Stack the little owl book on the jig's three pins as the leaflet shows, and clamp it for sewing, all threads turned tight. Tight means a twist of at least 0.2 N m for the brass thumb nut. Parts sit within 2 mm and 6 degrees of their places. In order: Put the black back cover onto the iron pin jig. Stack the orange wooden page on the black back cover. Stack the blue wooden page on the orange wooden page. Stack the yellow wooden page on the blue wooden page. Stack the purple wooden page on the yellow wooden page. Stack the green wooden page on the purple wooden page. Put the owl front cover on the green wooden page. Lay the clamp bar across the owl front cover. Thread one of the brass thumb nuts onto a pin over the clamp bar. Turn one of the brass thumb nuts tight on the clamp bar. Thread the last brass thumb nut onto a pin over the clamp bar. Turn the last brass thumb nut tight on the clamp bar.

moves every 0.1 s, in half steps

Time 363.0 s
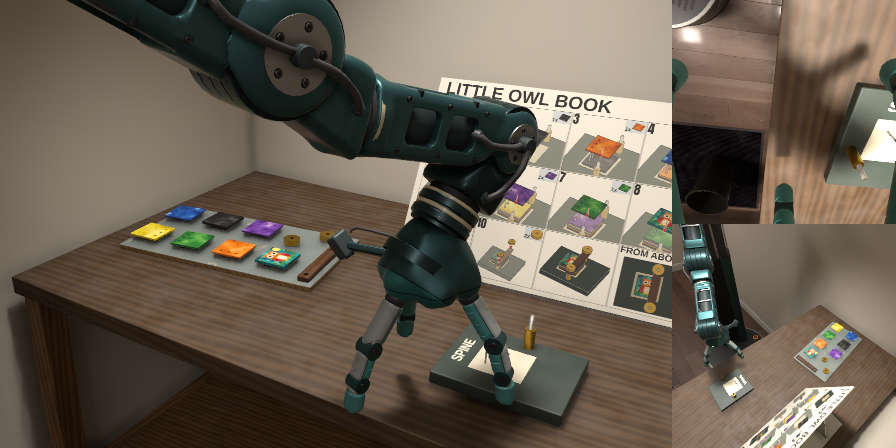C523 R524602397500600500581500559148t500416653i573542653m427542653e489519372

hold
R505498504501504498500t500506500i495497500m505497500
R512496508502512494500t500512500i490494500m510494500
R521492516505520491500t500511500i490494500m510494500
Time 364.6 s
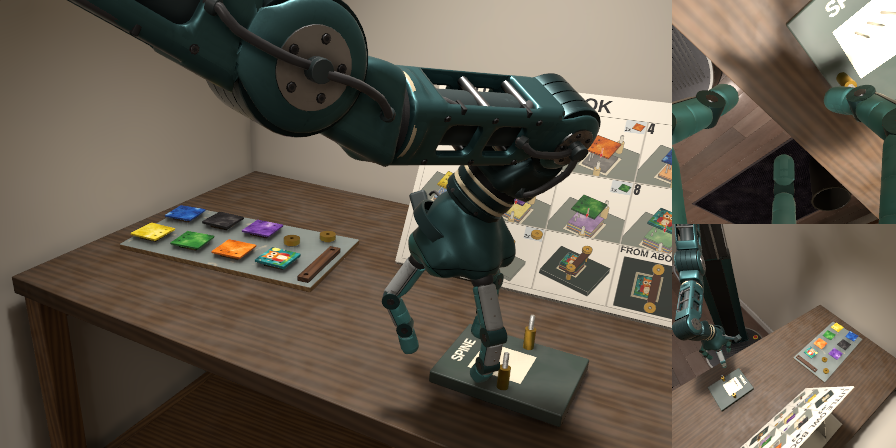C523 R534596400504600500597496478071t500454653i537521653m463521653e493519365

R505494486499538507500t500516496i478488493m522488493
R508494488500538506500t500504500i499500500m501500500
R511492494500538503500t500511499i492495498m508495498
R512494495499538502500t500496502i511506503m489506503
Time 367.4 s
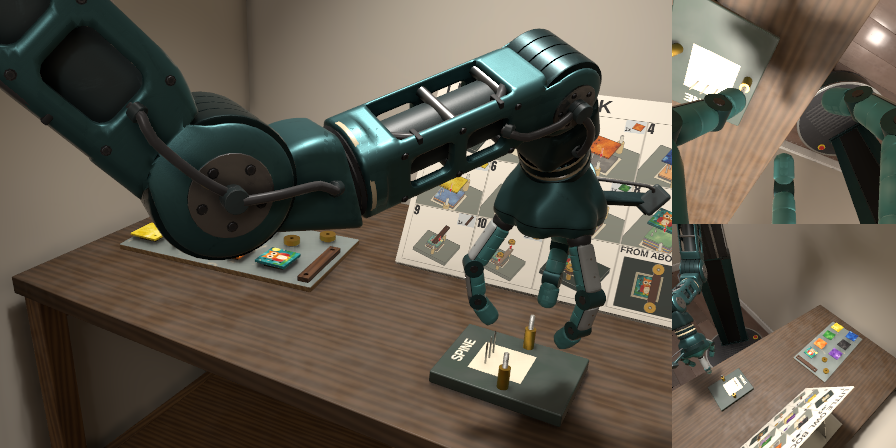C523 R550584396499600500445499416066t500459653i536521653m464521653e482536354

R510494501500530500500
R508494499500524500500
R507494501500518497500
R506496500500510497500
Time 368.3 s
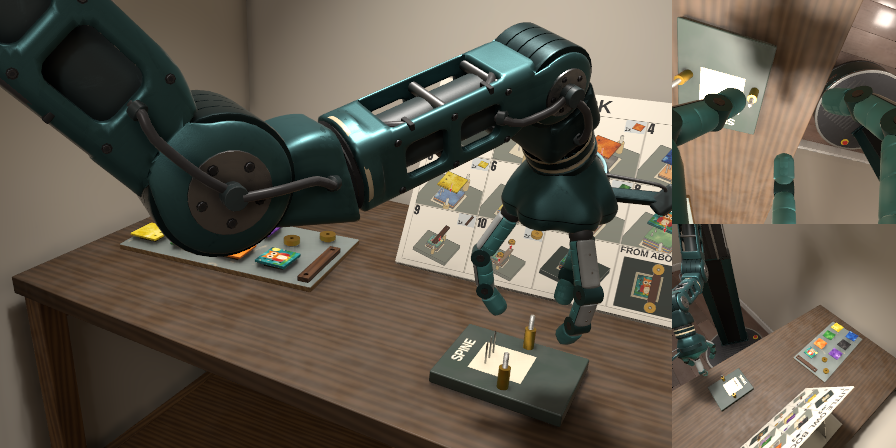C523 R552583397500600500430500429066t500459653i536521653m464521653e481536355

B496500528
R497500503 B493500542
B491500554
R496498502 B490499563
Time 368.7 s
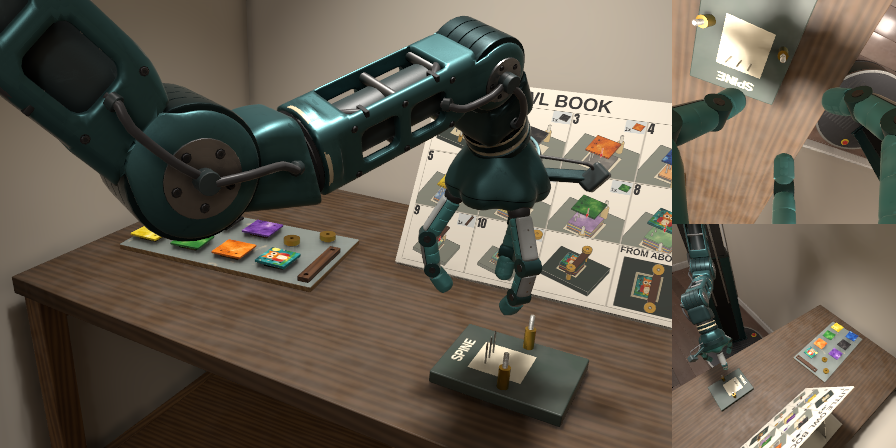C523 R541583409500600500438500422066t500459653i536521653m464521653e475536360

R497498500 B489499571
B487499576
R499500502 B487499578
B487499578
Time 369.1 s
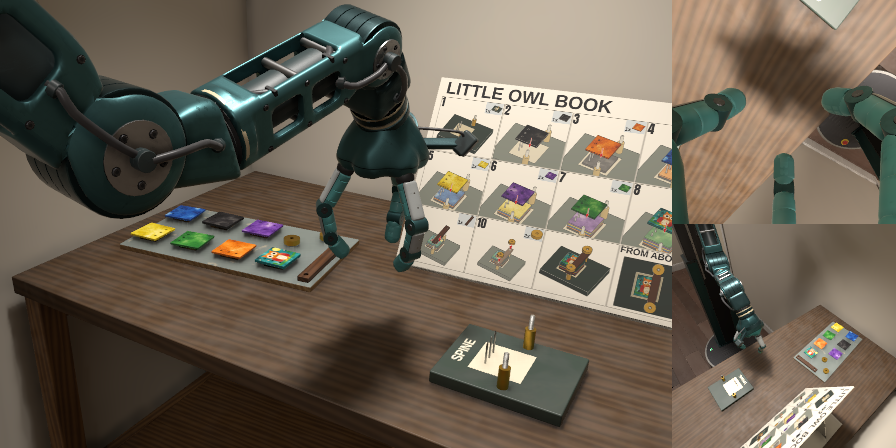C523 R511583433500600500459500409066t500459653i536521653m464521653e461536369

B488499576
B488499570
R501500498 B490499562
B491499552
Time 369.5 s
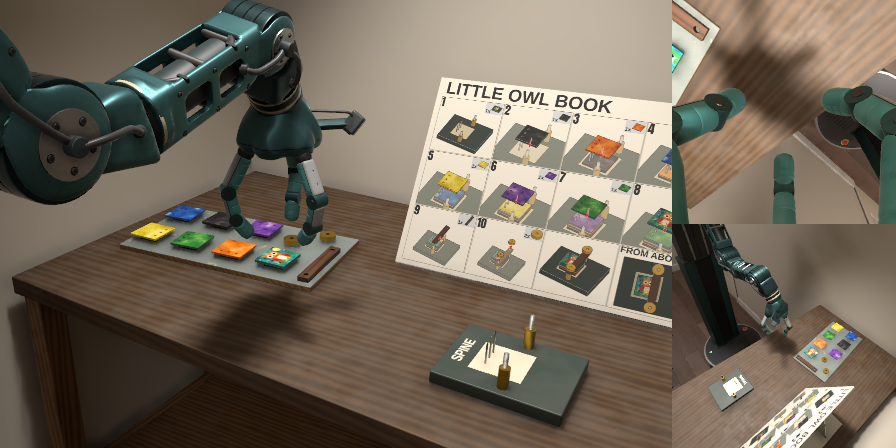C523 R483583447500600500477500403066t500459653i536521653m464521653e446536374

B494500540
R503500500 B496500526
B498500513
R506502500 B504500506
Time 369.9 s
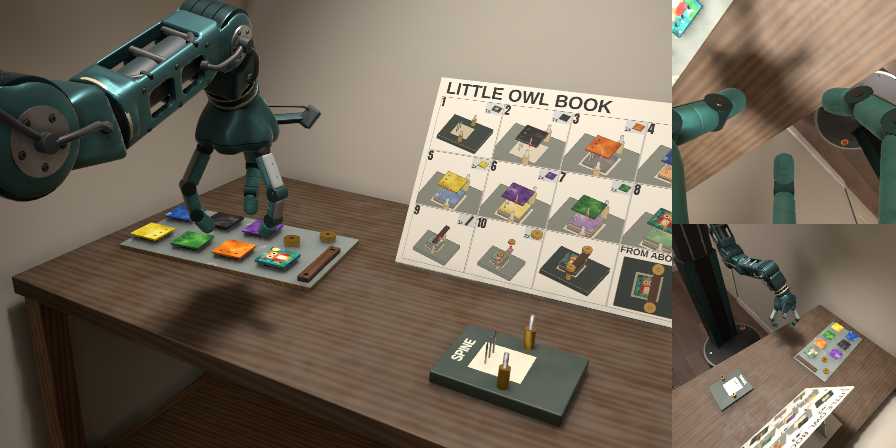C523 R473583450500600500484500401066t500459653i536521653m464521653e439536375

B515500506
B528500511
B540500518
B551501524
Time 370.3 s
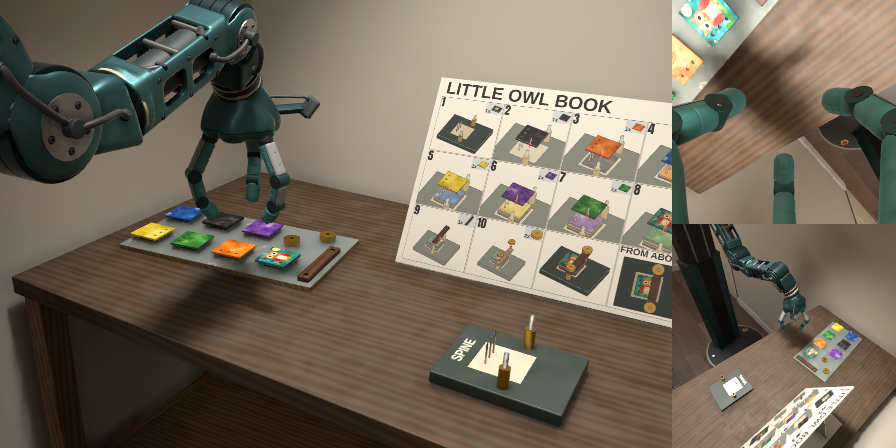C523 R472582463500600501487501401066t500459653i536521653m464521653e441536385

R499504510 B559501528
B564502529
R499500502 B567502530
B567502530
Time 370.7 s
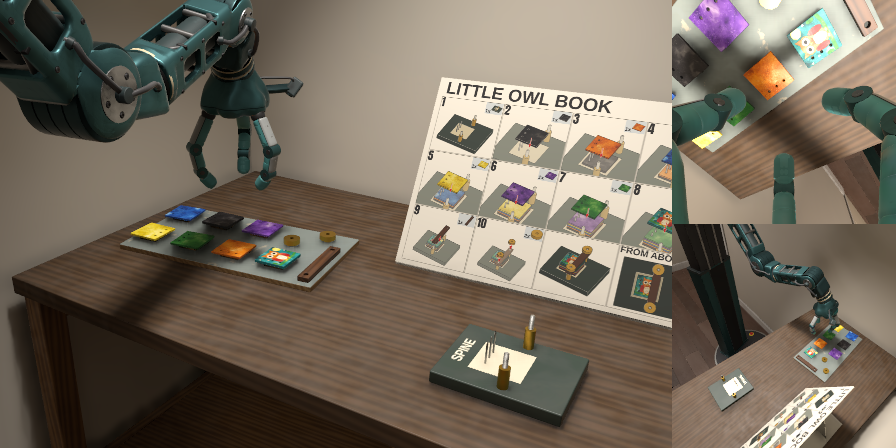C523 R467583491500600500495500400066t500459653i536521653m464521653e442536413

B564502527
B558501525
B550501521
B541501518
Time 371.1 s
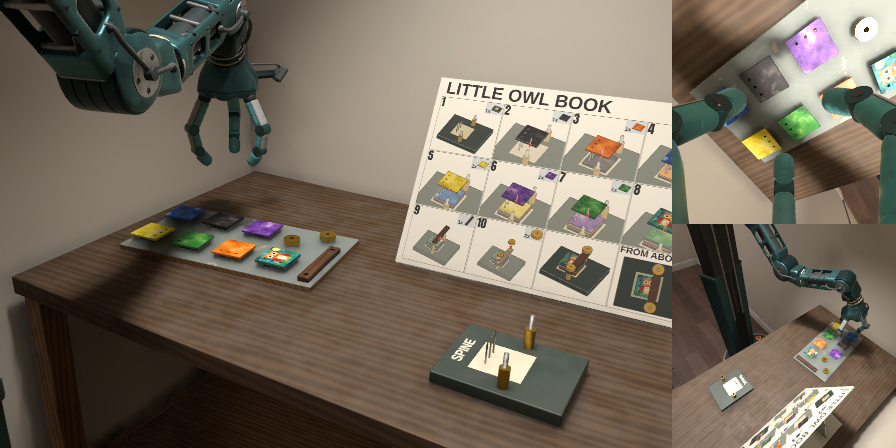C523 R459584522500600500503500400066t500459653i536521653m464521653e441536438

R501496493 B529501514
B516500506
hold
hold
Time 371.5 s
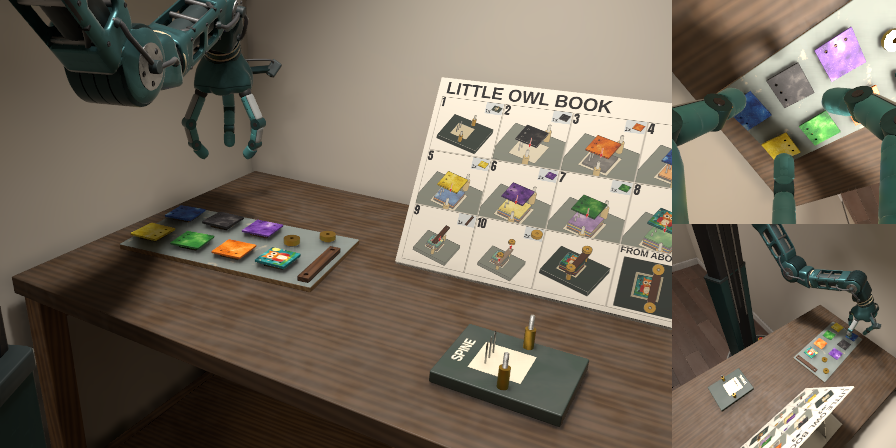C523 R457583528500600500505500400066t500459653i536521653m464521653e440536447

hold
hold
hold
hold
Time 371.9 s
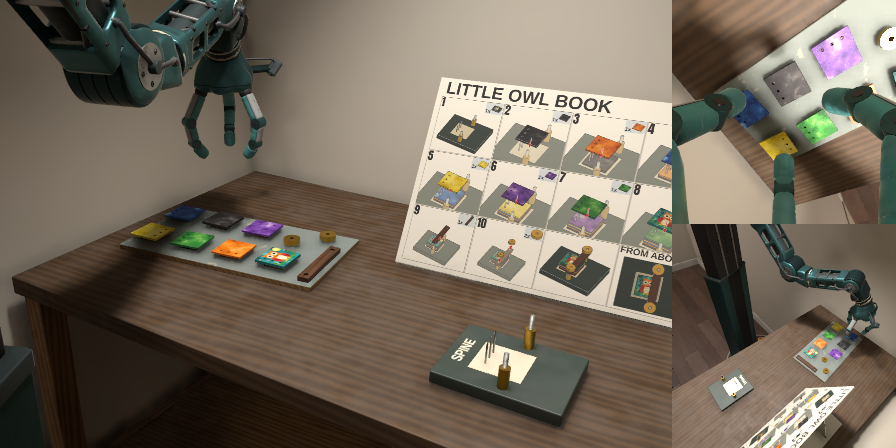C523 R457583527500600500505500400066t500459653i536521653m464521653e440536447

hold
hold
hold
R498520496
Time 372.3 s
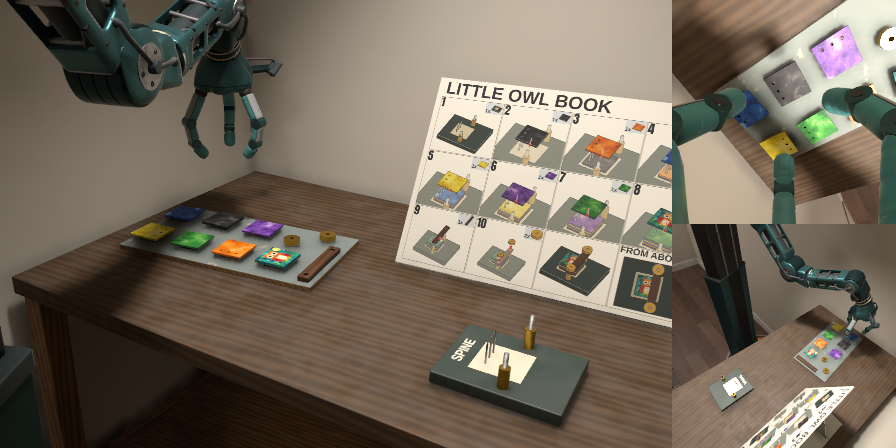C523 R457583527500600500505500400066t500459653i536521653m464521653e440536447

R494544495
R489568491
R488578489
R488576489
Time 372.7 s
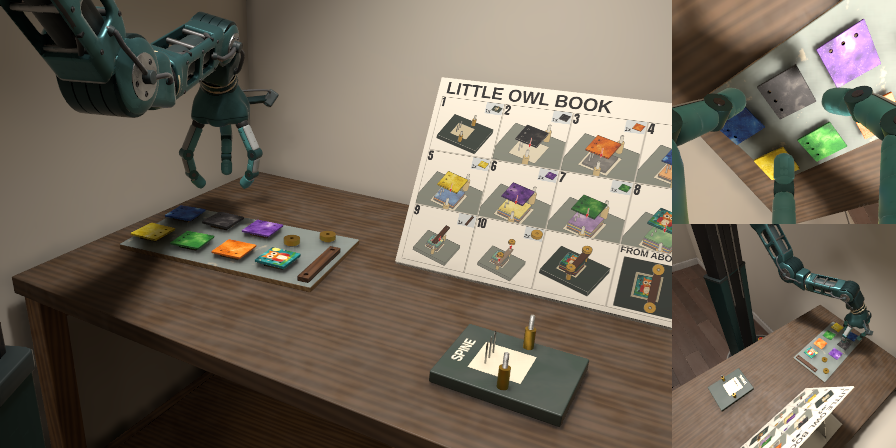C523 R455597525500600500505500400066t500459653i536521653m464521653e439538444

R489564491
R492550493
R497538495
R498520499
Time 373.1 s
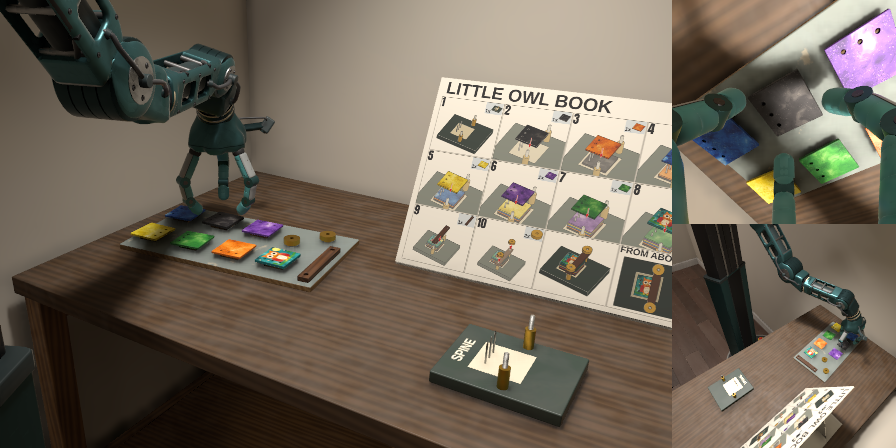C523 R454607524500600500505500400066t500459653i536521653m464521653e438539443

hold
hold
hold
R498514499t500502499i497498499m503498499
R500528500500498500500t500507499i490494498m510494498
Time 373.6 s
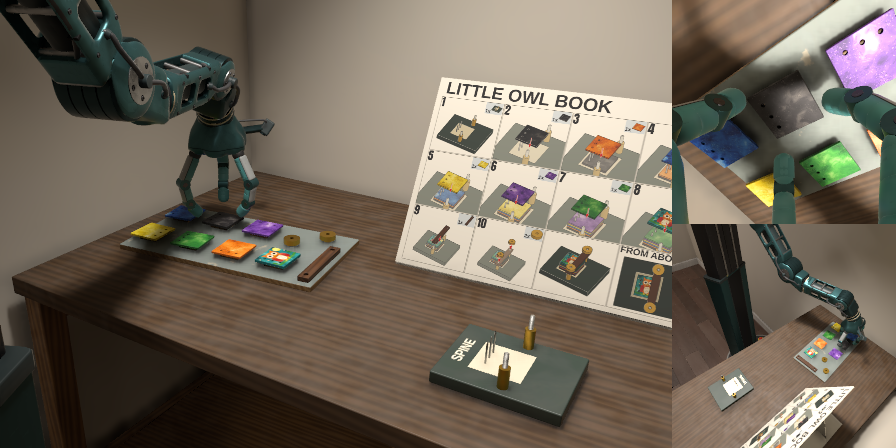C523 R454608524500600500505500400065t500459652i535520653m465520653e438539443

R500532500t500502500i497498499m503498499
R502524501i502501501m498501501
R498514499
R498506499
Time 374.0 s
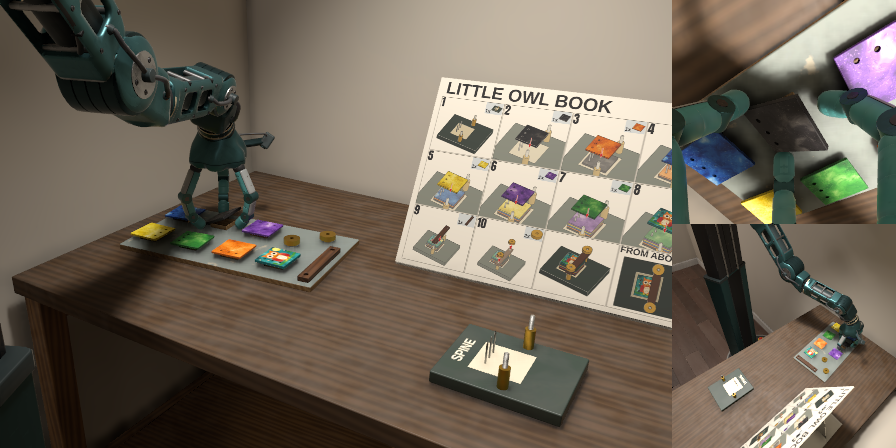C523 R454613524500600500506500400061t500461652i533519653m467519653e438538445

Rt500499500
hold
Rt500503500i497498499m503498499
Rt500509500i492495499m508495499
Rt500501500i498499499m502499499
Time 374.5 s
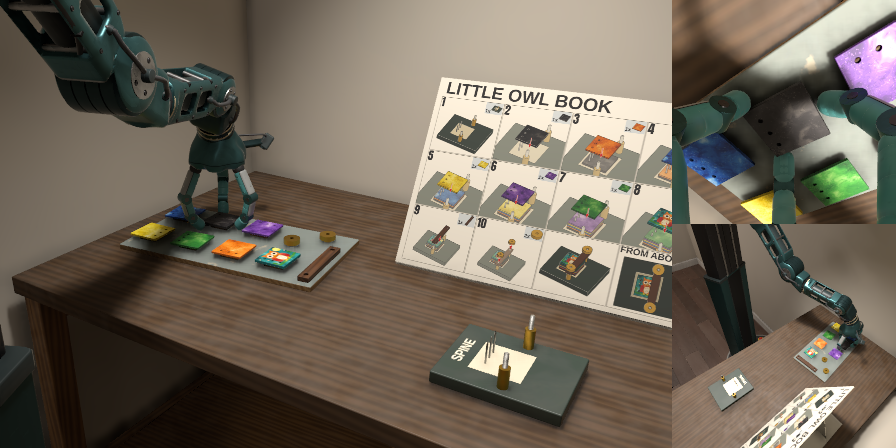C523 R454613524500600500506500400057t500463653i531518652m468519653e438538445

Rt500503499i495497499m506497499
Rt500504498i495497498m508496497
Rt500506499i494496499m508495498
Rt500507498
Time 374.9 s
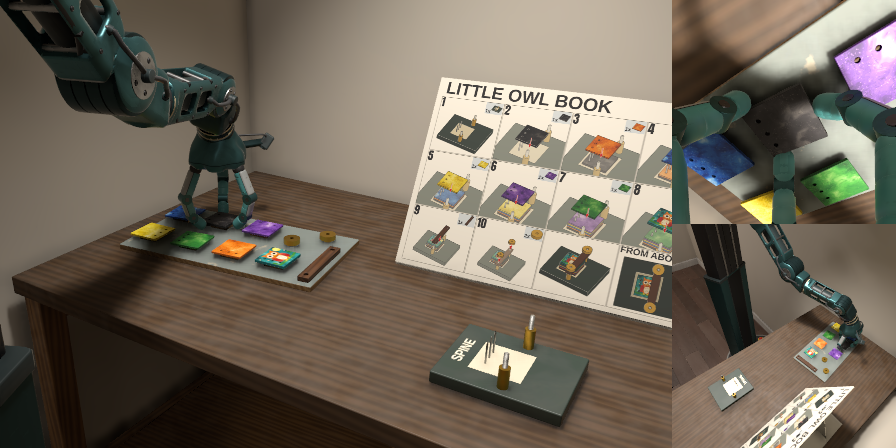C523 R454613524500600500506500400054t500463652i529517652m469518652e438538445

Ri497498499
Rm507495498
R500496500t500506499m507495498
R500482500
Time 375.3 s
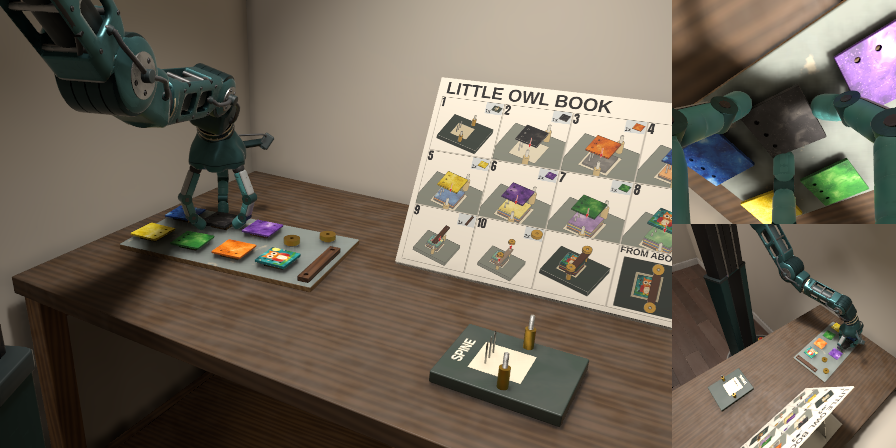C523 R454613524500600500506500400053t500463652i528516651m469518652e438538445

R504464498m507494498
R517446486m507494498
R536436471m507494498
R556442454m506494498
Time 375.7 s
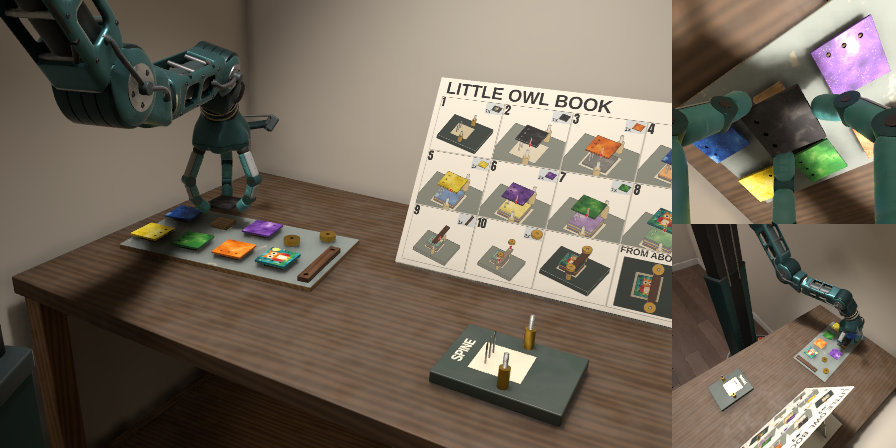C523 R457603521500600501506501400053t500463652i528516651m469518652e439541440

R573456441i498498500m506494498
R583478432i498498500m506493498
R586492429i498498500m506493498
R583500426i498498499m506493498
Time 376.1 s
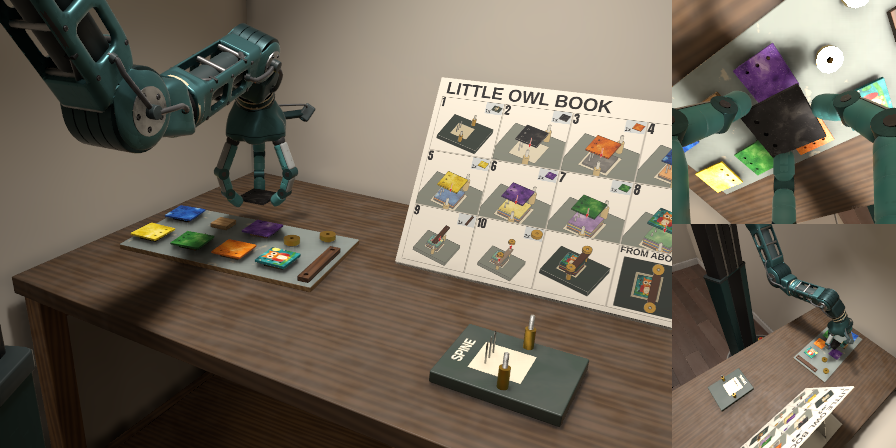C523 R472597510500600501506501400054t500463652i528516652m469518652e444545432

R581500425i498498499m506493498
R583500424i499498499m506493498
R581500422500502500500m506493498
R580500421500504500500i499498500m506493498
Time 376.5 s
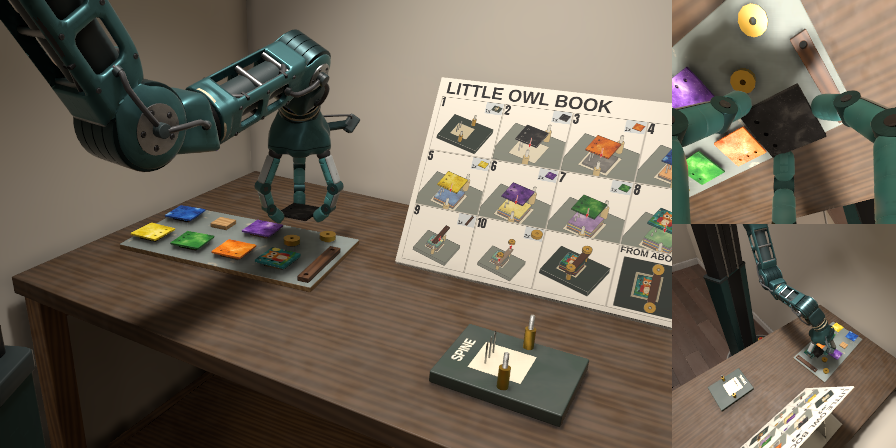C523 R491597492500600501505501400054t500463652i528516652m469518652e450547424

R578500422497504500500i499498500m506493498
R577502421497504500500i499498500m506493498
R577500418498504499500i499498499m506493498
R575500417500504500500i499498499m506493498
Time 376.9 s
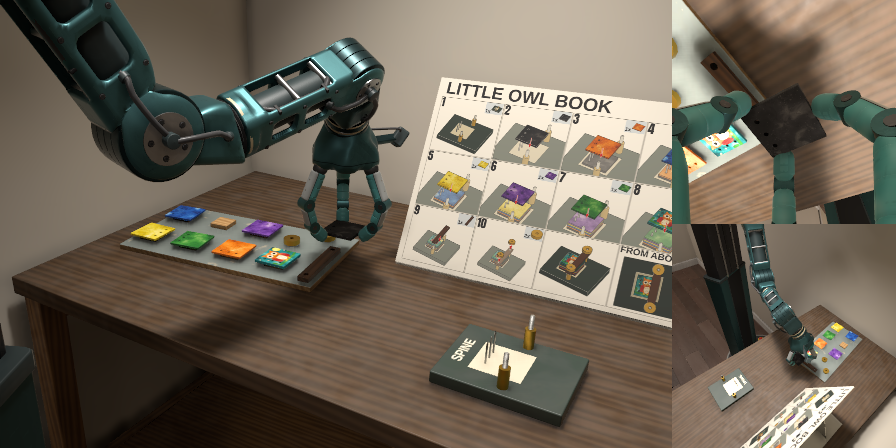C523 R507598476500600500502500400054t500463652i528516652m469518652e456547418

R574498416500504500500i499498499m506493498
R572496414500504500500i499498500m506493498
R571494416i499498500m506493498
R569492415500502500500i499498500m506493498
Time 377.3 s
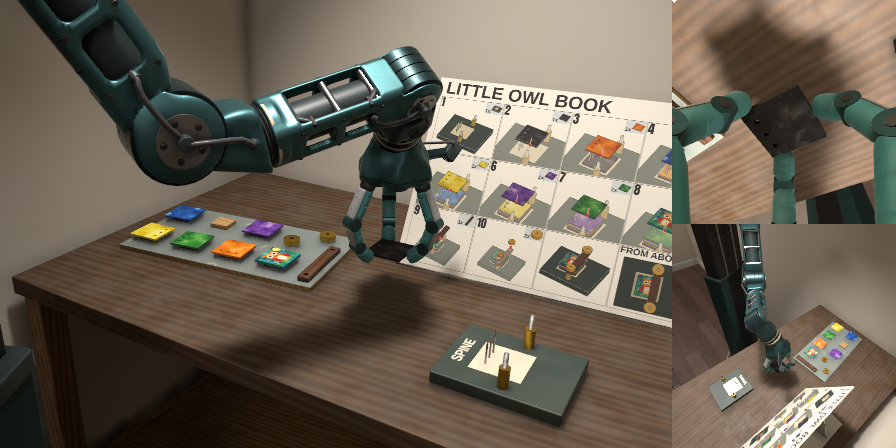C523 R523597458500600501500501400054t500463652i528516652m469518652e463545412

R568488413502504501500i499498500m506493498
R568488410i499498500m506493498
R568488410502502501500i499498499m506493498
R565488411i499498499m506493498
